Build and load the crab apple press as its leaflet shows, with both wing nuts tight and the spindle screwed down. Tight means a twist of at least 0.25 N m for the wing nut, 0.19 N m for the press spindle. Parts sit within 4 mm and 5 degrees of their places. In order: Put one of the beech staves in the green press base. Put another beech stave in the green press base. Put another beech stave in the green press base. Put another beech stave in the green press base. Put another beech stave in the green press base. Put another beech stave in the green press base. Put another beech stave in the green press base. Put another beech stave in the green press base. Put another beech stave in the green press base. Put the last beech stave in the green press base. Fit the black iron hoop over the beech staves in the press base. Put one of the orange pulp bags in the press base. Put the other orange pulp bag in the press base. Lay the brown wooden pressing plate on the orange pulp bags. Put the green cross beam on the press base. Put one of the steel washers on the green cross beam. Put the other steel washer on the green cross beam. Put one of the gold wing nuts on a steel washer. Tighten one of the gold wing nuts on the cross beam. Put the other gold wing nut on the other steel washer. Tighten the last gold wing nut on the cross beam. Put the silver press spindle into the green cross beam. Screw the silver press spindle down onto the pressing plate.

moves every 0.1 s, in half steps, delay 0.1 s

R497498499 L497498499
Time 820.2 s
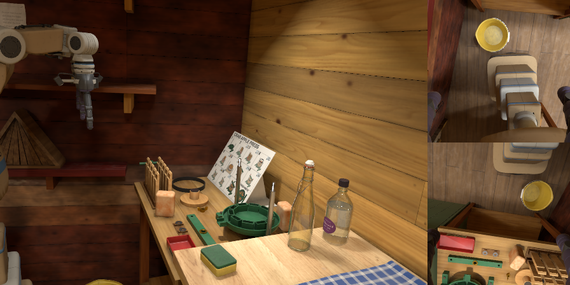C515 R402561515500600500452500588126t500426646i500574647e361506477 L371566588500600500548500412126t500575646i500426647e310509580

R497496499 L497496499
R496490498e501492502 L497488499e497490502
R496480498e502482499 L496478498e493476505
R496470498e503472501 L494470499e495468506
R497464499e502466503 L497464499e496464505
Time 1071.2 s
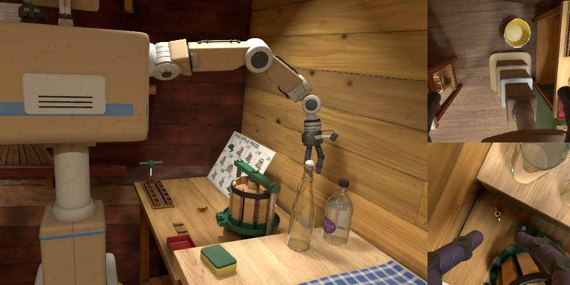C515 R596602530514598486430500428034t500475646i500525646e535506529 L337510573500600500594500533126t500575646i500426647e333452510

R498542497e500546507 L498544494e502542503
R498538497e499544506 L498540494e504542502
R496536498e501542504 L498538497e504542502
R496538498e499544506 L498540497e504542502
R498536497e499542506 L499538496e504542502
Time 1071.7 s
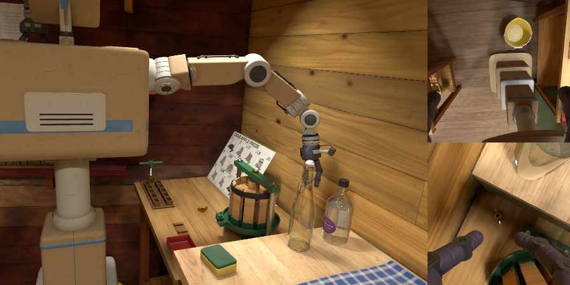C515 R596614531514598486431500428034t500475646i500525646e535517529 L336523573500600500594500533126t500575646i500426647e332463510

R498538497e501546504 L499540496e504542502
R498536497e499544503 L498538497e504542502
R496534498e501542504 L498536497e506542501
R496538498e499544506 L498538497e504544502
R498536497e499544506 L498538497e504542502
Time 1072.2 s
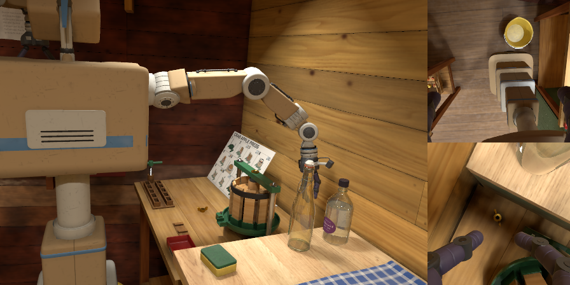C515 R596625530514598486431500428034t500475646i500525646e534528530 L336534573500600500594500533126t500575646i500426647e332474510

R498540497e499546506 L499542496e502542503
R498538497e501544504 L499540496e504542502
R499538498e501546504 L498540497e504542502
R499534498e499544503 L498536497e504542502
R497536499e499542506 L498536497e504542502
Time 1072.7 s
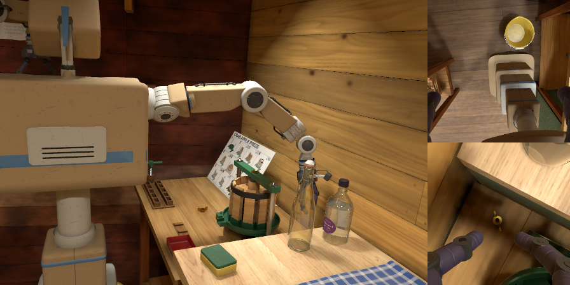C515 R596636530514598486430500428034t500475646i500525646e534539531 L336545573500600500594500533126t500575646i500426647e332485509

R498538497e499544506 L499540496e504542502
R498538497e501546504 L499540496e503542501
R496534498e499542503 L498536497e504542502
R496534498e499542506 L498536497e504540502
R498536497e499544506 L498538497e503540501
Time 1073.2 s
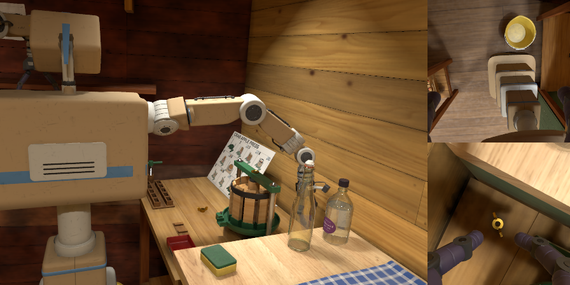C515 R596647530514598486430500428034t500475646i500525646e534550531 L336556573500600500594500533126t500575646i500426647e332496509

R498538497e499546506 L498540497e501540502
R499538498e499544506 L499540496e501540502
R499534498e499542506 L499536496e503540501
R498530497e498538504 L498530497e507540500
R496522498e498530504 L498522497e510538500
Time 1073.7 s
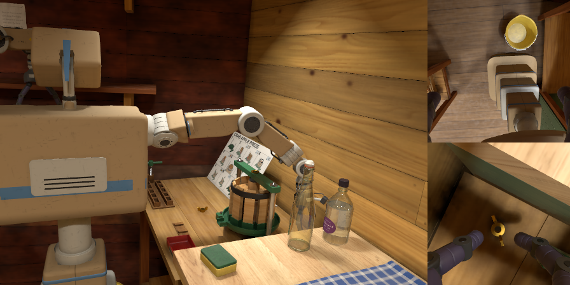C515 R596658530514598486431500428034t500475646i500525646e534560532 L337567573500600500594500533126t500575646i500426647e332507509

R496512498 L499514496e508526502
hold
L498500497
R499498498
hold
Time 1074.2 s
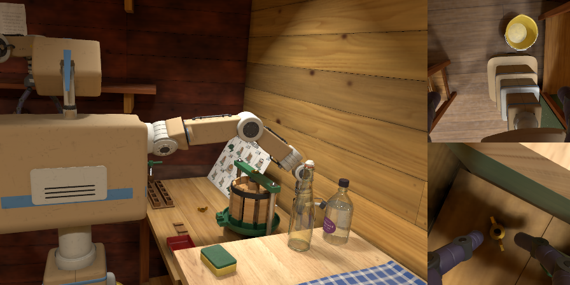C515 R596661530514598486430500428034t500475646i500525646e533562532 L336569573500600500594500533126t500575646i500426647e332510509

hold
R497512499
R499526498502500499500
R499532498
R497530499
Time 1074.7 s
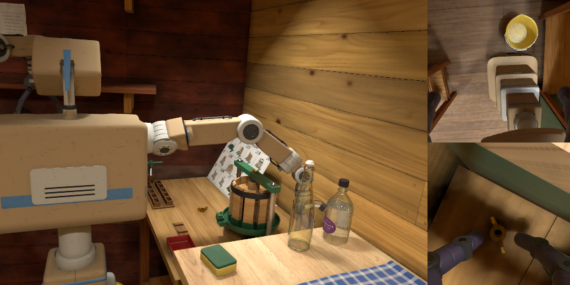C515 R596665530514598486430500428034t500475646i500525646e534566533 L336569573500600500594500533126t500575646i500426647e332510509

R497516499
hold
R498498497
hold
hold
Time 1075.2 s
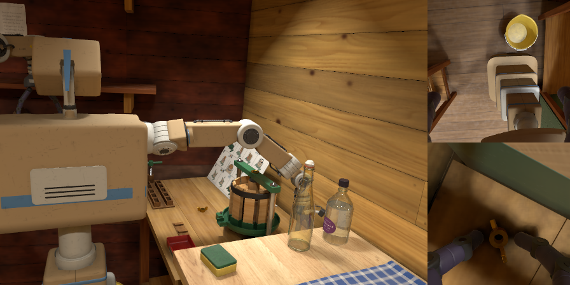C515 R596668531514598486430500428033t500475646i500525646e534569533 L336569573500600500594500533126t500575646i500426647e332510509

Rt500504500i500496500
hold
Rt500504500
Rt500504500i500496500
Rt500504500i500496500
Rt500504500
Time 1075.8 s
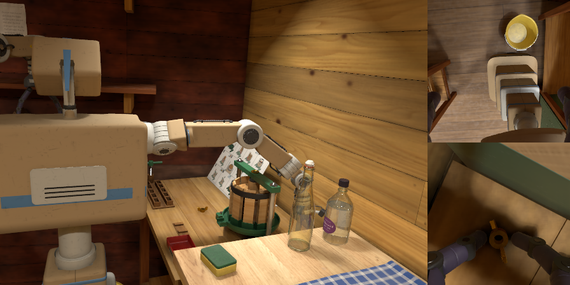C515 R596668531515598486430500428024t500480646i500521646e534569533 L336569573500600500594500533126t500575646i500426647e332510509

Rt500504500i500496500
Rt500504500i500496500
Rt500504500
Rt500501500i500499500
Rt500503498i500495498
Rt500505498i500492497
hold
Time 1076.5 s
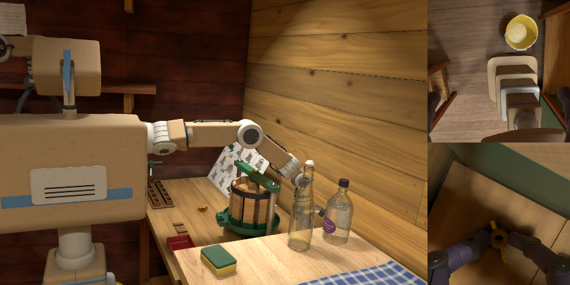C515 R596668531515598487430501428016t500484645i500516646e534569533 L336569573500600500594500533126t500575646i500426647e332510509

hold
R496494498 L498494497
R496486498e501494504 L499486496e504490502
R496474498i500495499e499482506 L499476496e504478502
R496462498t500503499i500497499e499470506 L498464497e504468502
R496452498e499462503 L498456497e507464503
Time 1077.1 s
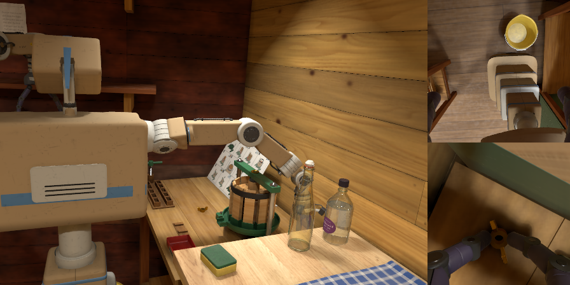C515 R596665531515598486430500428016t500484646i500517646e534564534 L337566573500600500594500533126t500575646i500426647e333505508

R497444499i500496499e499454503 L498446497e512464504
R498446497e499456503 L498450497e511460505
R498454497501500502500e499462503 L498456497e506462505
R497454499e501462502 L498456497e505460504
R496454498e501460502 L499458496e504460502
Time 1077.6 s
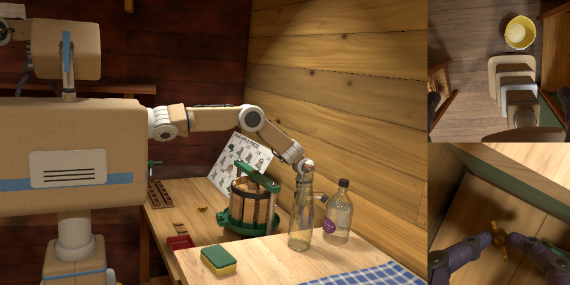C515 R596652531514598487431500428016t500484646i500517646e534551534 L336553573500600500594500533126t500575646i500426647e334494509

R496454498e499460503 L499458496e505462504
R498452497e499460503 L498454497e506462505
R496454498e499462503 L498456497e506462505
R496454498e499462503 L498458497e505462504
R496454498e501462502 L498458497e504460502
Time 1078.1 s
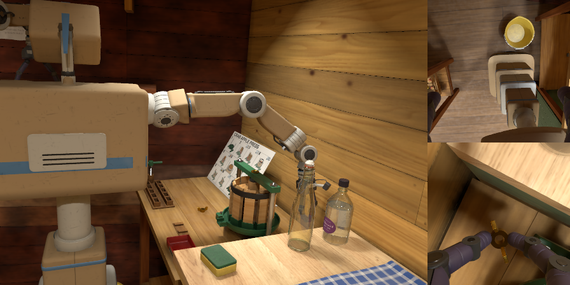C515 R596641531514598487431500428016t500484646i500517646e534540534 L336541573500600500594500533126t500575646i500426647e334483509

R496452498e501460502 L498456497e505460504
R496454498e499462503 L499456496e505460504
R499454498e499462503 L499454496e505460504
R499454498e499462503 L498456497e505462504
R496454498e499462503 L498458497e504460502
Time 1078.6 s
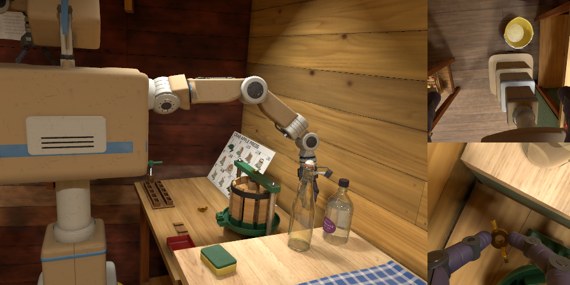C515 R596629531514598487431500428016t500484646i500517646e534528534 L337530573500600500594500533126t500575646i500426647e334472509

R495464496e501470504 L498468497e498460501
R496478498e501484504 L498478497e497470502
hold
R497494499
hold
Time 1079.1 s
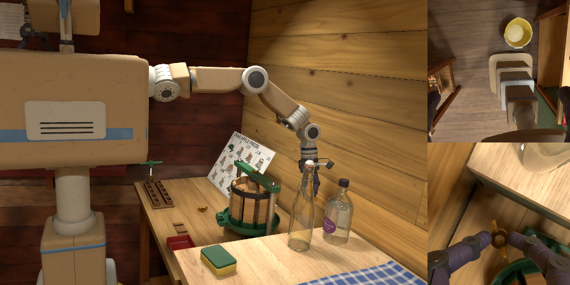C515 R596623531514598487431500428016t500484646i500517646e534524535 L336524573500600500594500533126t500575646i500426647e333465509

hold
hold
R483480490499484498500
R466462482499462498500
R444442476500438500500
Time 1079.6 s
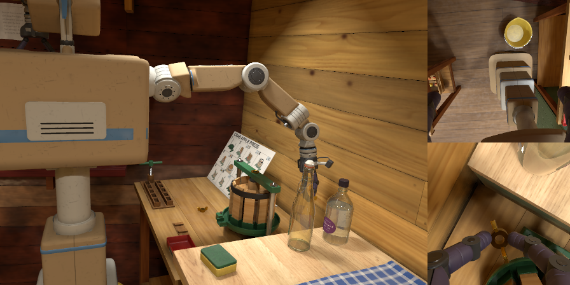C515 R593620529517598488441500419016t500484646i500517646e533516535 L337524573500600500594500533126t500575646i500426647e333465509

R427428473501422502500
R418416469501408502500i500494498e460392489
R416412466501402502500t500503499i500493498
R413410463501398502500t500504499i500492497
R416420463499402503500t500505499i500492497
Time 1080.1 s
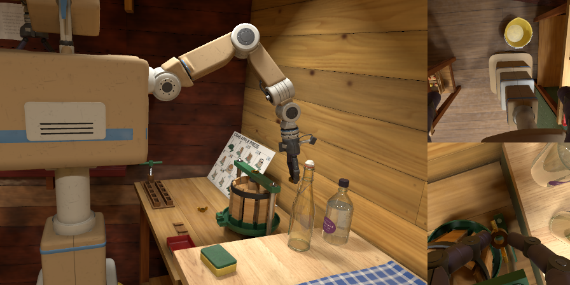C515 R572599522521598504521500402015t500484646i500516646e522488533 L336524573500600500594500533126t500575646i500426647e333466509

R422454464499406503500
R432494469501418502500
R458522478502448503500t500505498
R482536488501480504500
R495526493i500494498
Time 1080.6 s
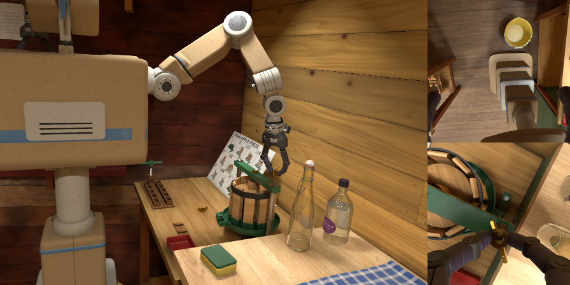C515 R558598516514598515572500430015t500484646i500516646e521486530 L337524573500600500594500533126t500575646i500426647e334466510

R498510497t500503499i500496499
R498498497500500500500
hold
hold
hold
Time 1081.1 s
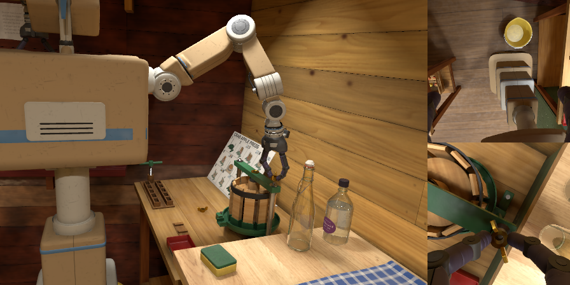C515 R558599516514598514572500430016t500484646i500516646e522487530 L336524573500600500594500533126t500575646i500426647e333466509

hold
hold
R498498497
R497502495
R497506495
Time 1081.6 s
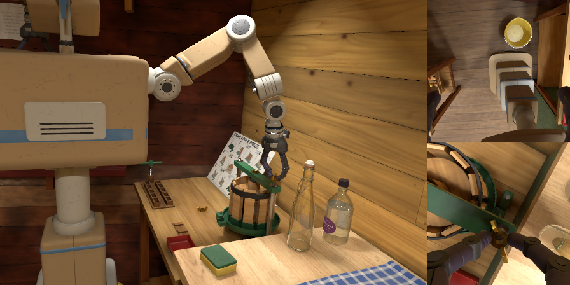C515 R558600516514598514572500430016t500484646i500516646e522488530 L336524573500600500594500533126t500575646i500426647e334466509

R498506494
R499504496
R499504498
R499506498
R498506497
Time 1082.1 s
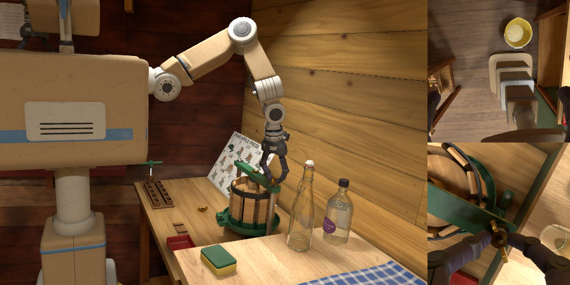C515 R558602516514598514572500430016t500484646i500517646e523489529 L336524573500600500594500533126t500575646i500426647e334466509

R498504497502508499500
R499496498500500500500
hold
hold
hold
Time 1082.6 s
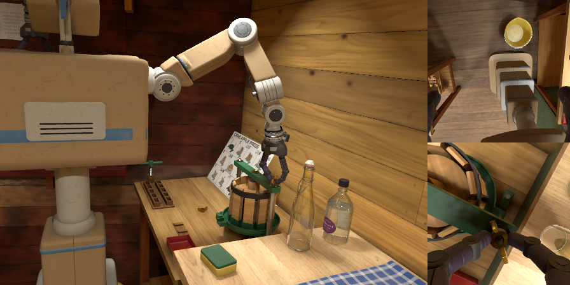C515 R558602516514598514572500430016t500484646i500517646e523489529 L337524573500600500594500533126t500575646i500426647e334466510

R498496497
hold
R498496497500504500500
R499496498500518500500
R499496498502532499500
R499496498502538499500
R498496497500540500500
